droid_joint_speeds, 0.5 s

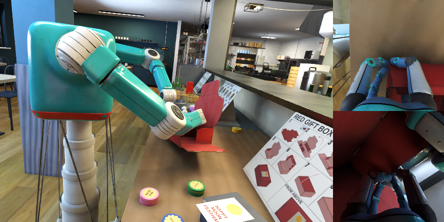R joints 52 12 -54 59 105 -34 -69, 528 106 841, 17 90 -40, 1 41 91, 0, tips 0 0 115, 11 0 123, 0 11 123, -11 0 123. L joints 85 30 -107 95 83 -55 -53, 413 100 772, 2 0 -100, 73 68 2, 8, tips 0 15 121, 7 0 117, 0 -7 118, -12 0 118. Torso joints 446. Base. Camera 87 -877 1180, 30 92 -26, 95 -29 10

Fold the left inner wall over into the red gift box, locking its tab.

[0.00, 0.10, -0.07, 0.11, 0.06, 0.03, 0.03, 0.65, 0.000, -0.002, 0.000, -0.002, 0.000, -0.001, 0.000, 0.000, 0.000, 0.000, 0.000, 0.000, 0.01, 0.01, 0.00, 0.01, 0.00, 0.00, 0.00, 1.00, -0.002, 0.000, 0.000, 0.000, 0.000, 0.000, 0.000, 0.000, 0.000, -0.002, -0.002, 0.001, 0.001, 0.000, 0.000, 0.000]
